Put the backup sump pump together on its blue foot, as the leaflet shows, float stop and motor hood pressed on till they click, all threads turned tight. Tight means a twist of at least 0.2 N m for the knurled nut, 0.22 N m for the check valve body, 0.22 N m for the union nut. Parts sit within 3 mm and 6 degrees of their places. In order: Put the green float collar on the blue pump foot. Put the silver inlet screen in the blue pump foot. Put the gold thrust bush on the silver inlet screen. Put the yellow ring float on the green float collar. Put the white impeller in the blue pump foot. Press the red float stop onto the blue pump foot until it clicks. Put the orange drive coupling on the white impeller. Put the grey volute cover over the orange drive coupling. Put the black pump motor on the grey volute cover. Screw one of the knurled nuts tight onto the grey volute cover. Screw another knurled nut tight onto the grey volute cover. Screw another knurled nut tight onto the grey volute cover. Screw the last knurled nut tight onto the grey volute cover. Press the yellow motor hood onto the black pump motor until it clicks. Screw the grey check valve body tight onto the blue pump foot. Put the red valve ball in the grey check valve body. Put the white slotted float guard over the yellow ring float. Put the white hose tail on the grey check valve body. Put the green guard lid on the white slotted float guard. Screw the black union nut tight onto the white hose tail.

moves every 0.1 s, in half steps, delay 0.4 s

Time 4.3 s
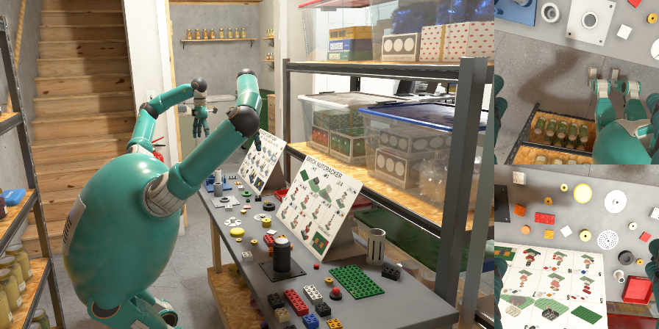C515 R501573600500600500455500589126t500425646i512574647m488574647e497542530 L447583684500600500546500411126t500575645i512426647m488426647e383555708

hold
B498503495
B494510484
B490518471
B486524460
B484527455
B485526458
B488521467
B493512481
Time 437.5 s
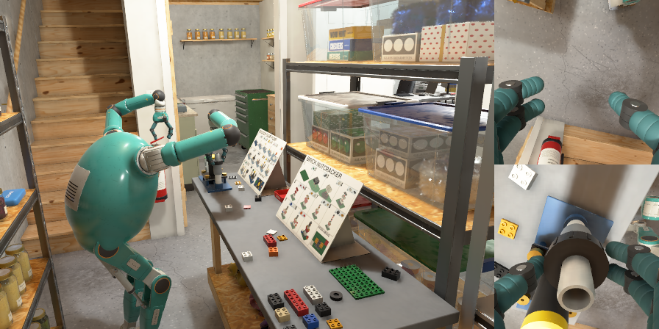C515 R459625732500600501424500435052t500464646i512534647m488533647e480577660 L374604799500600499413500451060t500539645i512462647m488462647e304568812

Rt500519496i500489497m500487497
Ri500488497
R500500500500532500500t500517496i500487497m500487497e496486499
R500500500500576500500
R498500500500602500500
R500500500500608500500
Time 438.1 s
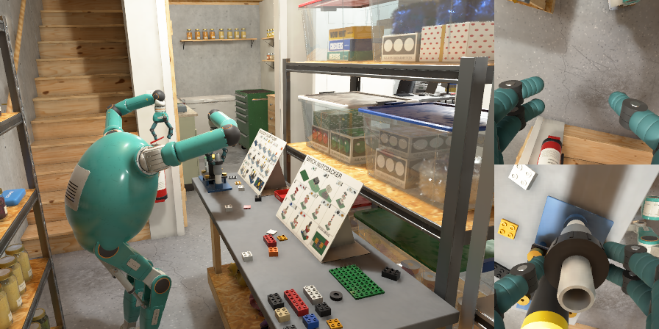C515 R459625732500600501424500435048t500466645i512531646m488531646e480577660 L374604799500600499413500451060t500539645i512462647m488462647e304568812

R500500500500610500500e494482499
R500498500500608500500
R500498500500608500500
R500500500500608500500
R500498500500610502500e494482500
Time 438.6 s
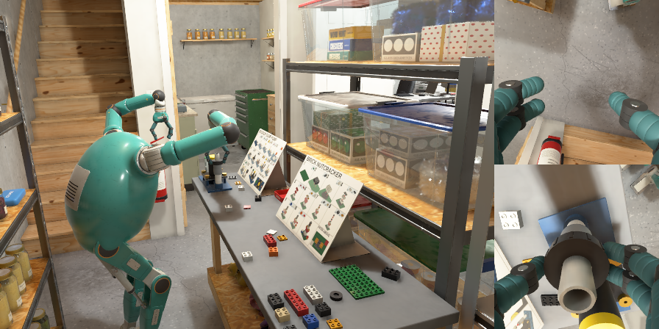C515 R459625732500600501400500507048t500466645i512531646m488531646e479575660 L374604799500600499413500451060t500539645i512462647m488462647e304568812

R500498500500610502500
R500498500500608500500
R500498500500610500500
R500498500500610500500e494484500
R500498500500610500500
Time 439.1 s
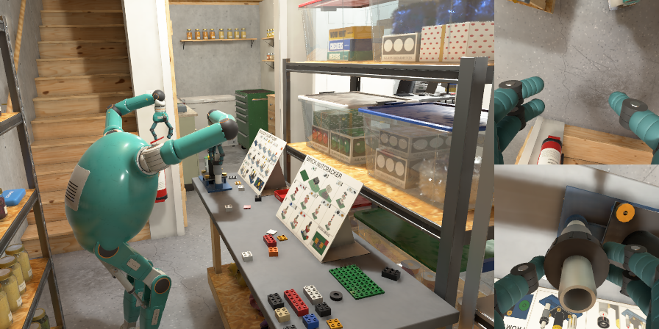C515 R459625732501600501454500589048t500466645i512531646m488531646e478571659 L374604799500600499413500451060t500539645i512462647m488462647e304568812

R500498500500610500500
R500500500500610500500e492480500
R500500498500578500500
R503500497498536500500
hold
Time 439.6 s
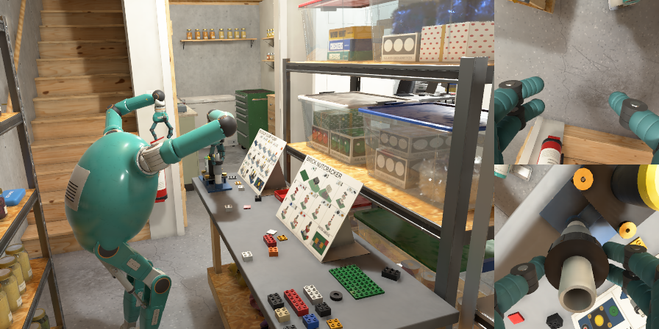C515 R459625732501600501551499586048t500466645i512530646m488532646e477567659 L374604799500600499413500451060t500539645i512462647m488462647e304568812

hold
R500500498500526500500
R500500498500550500500t500525492i500482495m500479495
R500500498500558502500t500532489i500477493m500475493
R500500498500556502500i500476493m500474493
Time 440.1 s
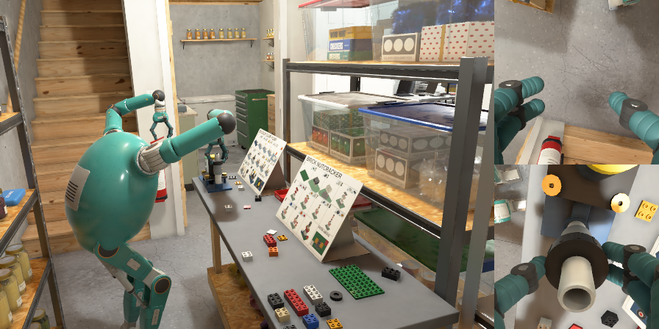C515 R459625732501600500583499555047t500466645i512530646m488532646e475564660 L374604799500600499413500451060t500539645i512462647m488462647e304568812

R501502494498536500500
R502502490498516500500m500472492
hold
hold
R500500498500500500500
